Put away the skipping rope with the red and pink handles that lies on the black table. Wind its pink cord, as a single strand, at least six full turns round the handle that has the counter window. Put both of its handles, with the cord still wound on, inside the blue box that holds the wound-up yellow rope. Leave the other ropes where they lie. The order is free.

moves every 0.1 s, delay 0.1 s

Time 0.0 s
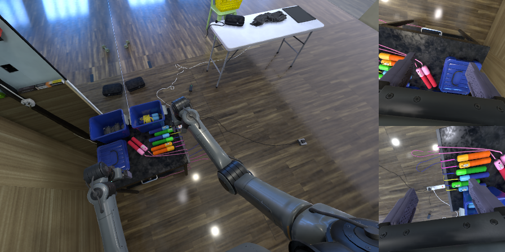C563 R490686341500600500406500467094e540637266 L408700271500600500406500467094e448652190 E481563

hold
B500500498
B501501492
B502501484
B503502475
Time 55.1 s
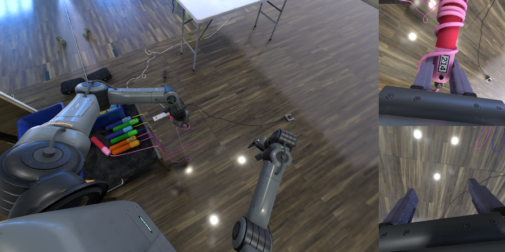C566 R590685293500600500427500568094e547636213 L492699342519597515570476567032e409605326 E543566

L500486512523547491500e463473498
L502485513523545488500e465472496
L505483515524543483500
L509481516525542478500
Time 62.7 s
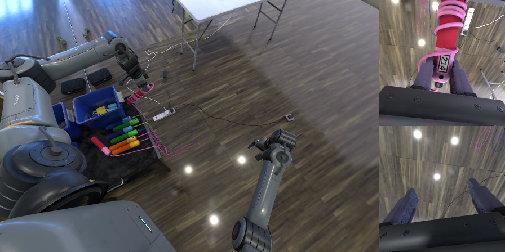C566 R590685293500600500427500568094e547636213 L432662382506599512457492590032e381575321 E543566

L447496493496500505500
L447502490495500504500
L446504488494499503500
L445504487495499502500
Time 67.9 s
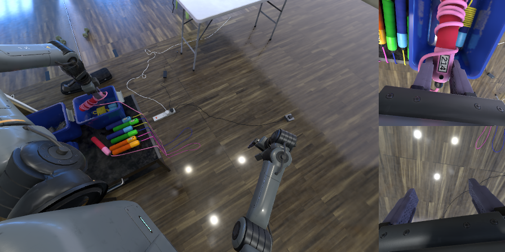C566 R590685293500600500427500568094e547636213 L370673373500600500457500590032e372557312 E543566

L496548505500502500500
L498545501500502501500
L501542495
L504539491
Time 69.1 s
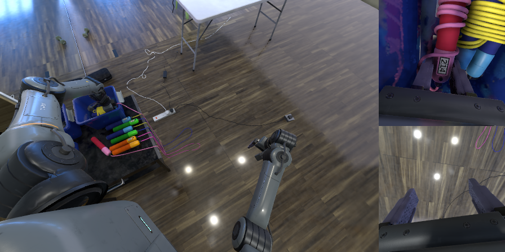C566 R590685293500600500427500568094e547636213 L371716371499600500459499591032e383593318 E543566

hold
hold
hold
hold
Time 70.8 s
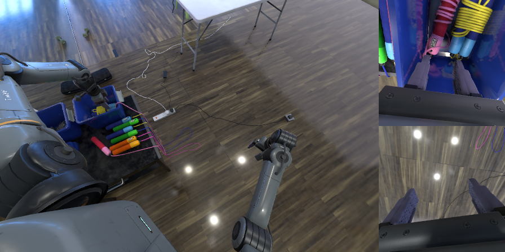C566 R590685293500600500427500568094e547636213 L370685370499600501461499592043e373561314 E543566

L502480465499518504500
L500488458499521505500e495467486
L500496455499523505500
L499502454500524505500
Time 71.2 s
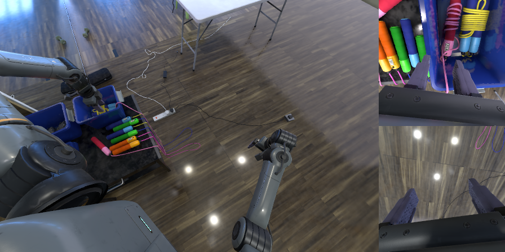C566 R590685293500600500427500568094e547636213 L371677354493600501488498599043e371546308 E543566

L497508453501524505500
L496514453501523504500
L495520454501522504500
L494525457501521504500
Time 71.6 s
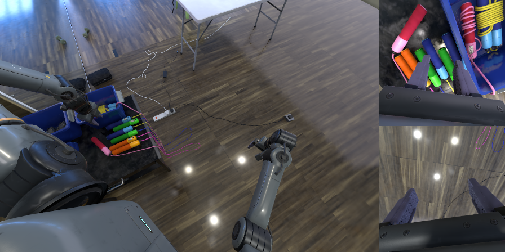C566 R590685293500600500427500568094e547636213 L369682334486599506524498597043e372542307 E543566

L493529459501520504500
L492532460501518505500
L492534462501517505500
L493533467501515504500
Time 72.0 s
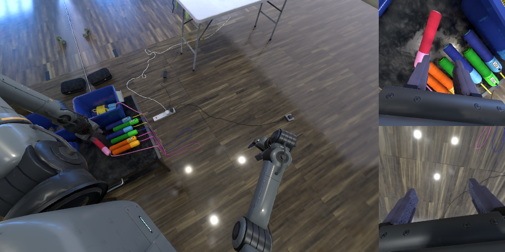C566 R590685293500600500427500568094e547636213 L366695316482598512552499586043e371553311 E543566

L495520480501509502500
L498506493
hold
hold
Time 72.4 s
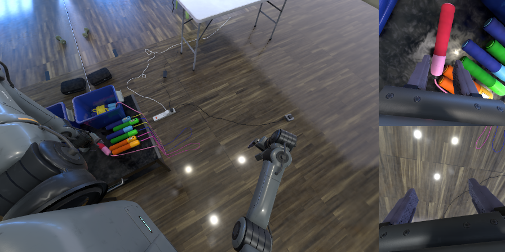C566 R590685293500600500427500568094e547636213 L364702309481597515561500579043e371559312 E543566

hold
hold
L497515502500500501500
L494529504
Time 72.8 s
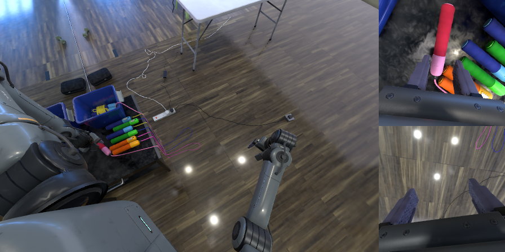C566 R590685293500600500427500568094e547636213 L364703309481597515561500579043e371562312 E543566

L495532503501501501500
L494528503
L494523503
L496519503
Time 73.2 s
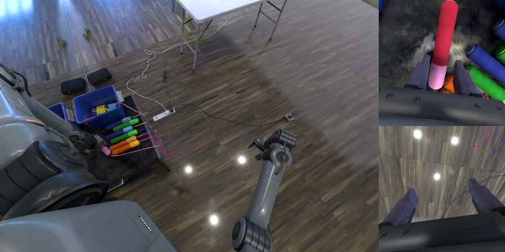C566 R590685293500600500427500568094e547636213 L361716310480597516562500579043e372574312 E543566

L496517503
L496516502
L498510501
hold
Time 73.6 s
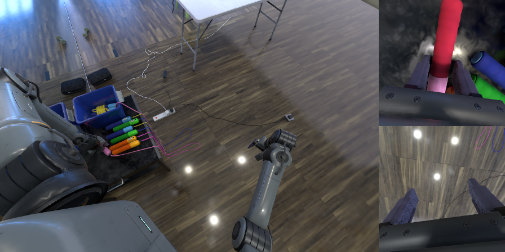C566 R590685293500600500427500568094e547636213 L360724311480597516562500579043e372581312 E543566

hold
L500499500500500501477
hold
L500500500
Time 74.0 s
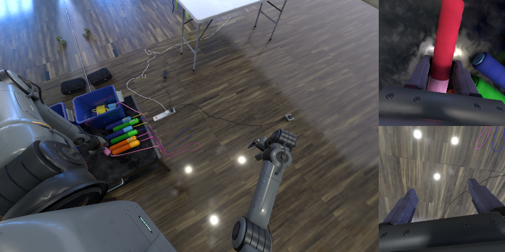C566 R590685293500600500427500568094e547636213 L360724311479596516562501579043e372580312 E543566

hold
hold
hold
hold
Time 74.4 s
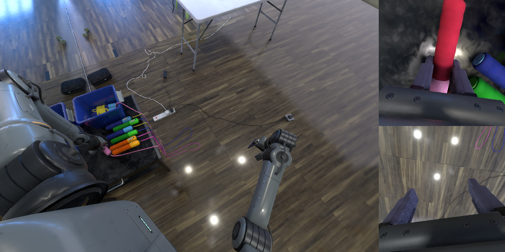C566 R590685293500600500427500568094e547636213 L360724311479596516562501579032e372580312 E543566

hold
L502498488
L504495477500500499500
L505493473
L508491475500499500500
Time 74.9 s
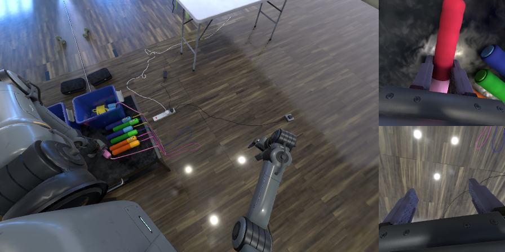C566 R590685293500600500427500568094e547636213 L361722304480597516561500579033e372580311 E543566

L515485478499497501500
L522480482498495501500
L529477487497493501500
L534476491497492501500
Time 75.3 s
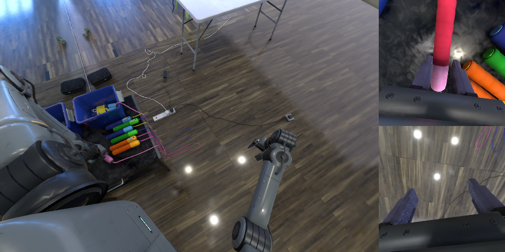C566 R590685293500600500427500568094e547636213 L370714295477597512556503583034e371574312 E543566

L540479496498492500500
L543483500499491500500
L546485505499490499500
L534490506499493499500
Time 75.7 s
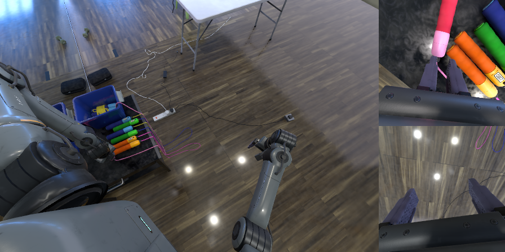C566 R590685293500600500427500568094e547636213 L389705295476597507544504590020e372570313 E543566

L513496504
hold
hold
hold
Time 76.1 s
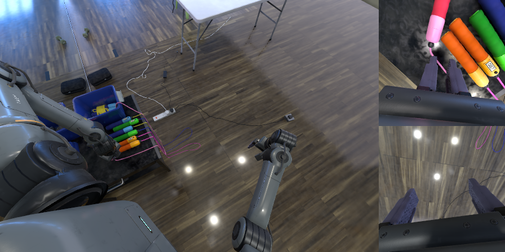C566 R590685293500600500427500568094e547636213 L392704296476597506542505591020e372570313 E543566

hold
L485499504501503500524
L469497507502506500500
L461496508502507500500
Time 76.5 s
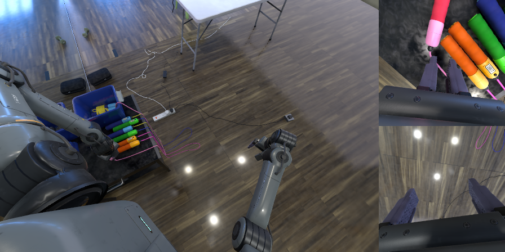C566 R590685293500600500427500568094e547636213 L386704297477597508546504589020e372567313 E543566

L462496508502507499500
L464496508502508499500
L467496508503508500500
L479498505
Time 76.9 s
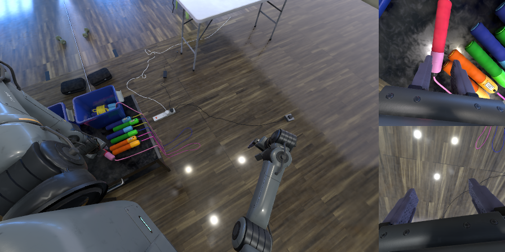C566 R590685293500600500427500568094e547636213 L370702301478597514556500583044e371561312 E543566

hold
hold
hold
hold
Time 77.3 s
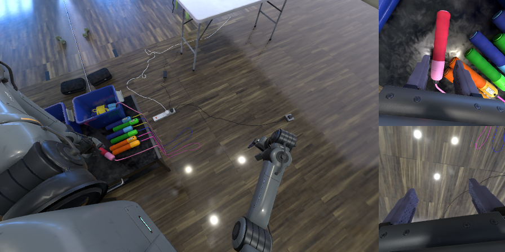C566 R590685293500600500427500568094e547636213 L368702301478597515556500583044e371561312 E543566

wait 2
L494514502500498500500
L488528505500497500500
L487531505499497500500
L488528505500497500500
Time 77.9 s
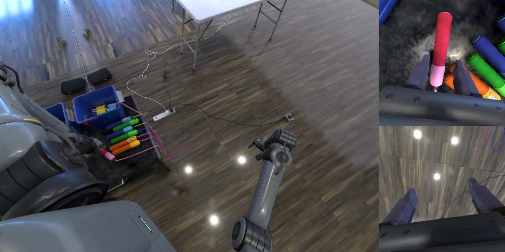C566 R590685293500600500427500568094e547636213 L365710303478597514554500584044e371569312 E543566

L491524505500498500500
L494521503500499500500
L496518503
L497516503
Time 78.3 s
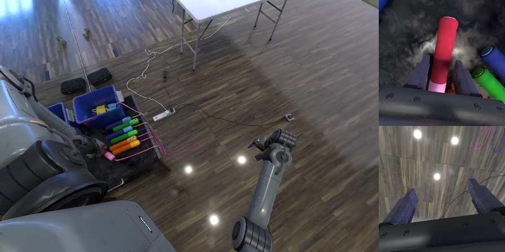C566 R590685293500600500427500568094e547636213 L361720304478597513552500586044e372579312 E543566

L498510502
hold
hold
L499499500500500500476
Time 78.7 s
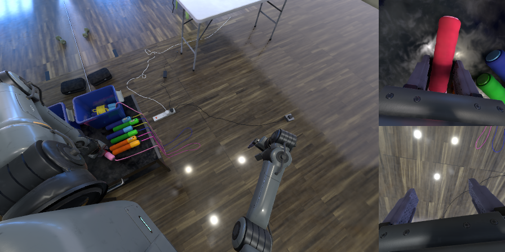C566 R590685293500600500427500568094e547636213 L361724305478597513552500586044e372581311 E543566

hold
L500500500
hold
hold
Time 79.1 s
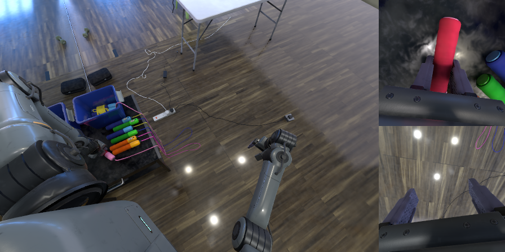C566 R590685293500600500427500568094e547636213 L360724305478597513552500586031e372581311 E543566

hold
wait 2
L502493492500499500500
L504486483500498500500
L511481480499496500500
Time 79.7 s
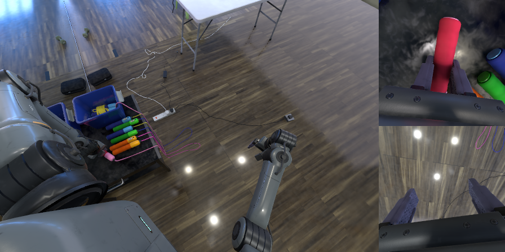C566 R590685293500600500427500568094e547636213 L362721301478597513550500586031e372578311 E543566

L521479481498495501500
L531477486498494502500
L538477490497493501500
L543479494497492500500
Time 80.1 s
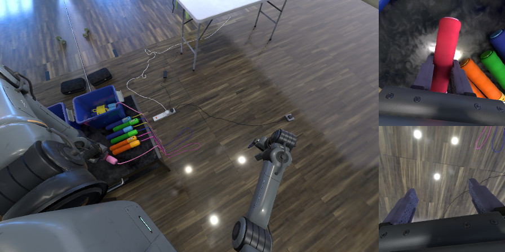C566 R590685293500600500427500568094e547636213 L374711295475597508542503591031e372571313 E543566

L546481499498491500500
L549483505499491499500
L552484511500492497500
L554484517501492496500
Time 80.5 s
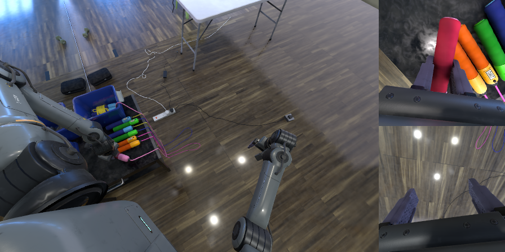C566 R590685293500600500427500568094e547636213 L396703297477597503530504595031e373570314 E543566

L555484521501491496500
L555484526501490496500
L554483530501489495500
L552481533501489495500
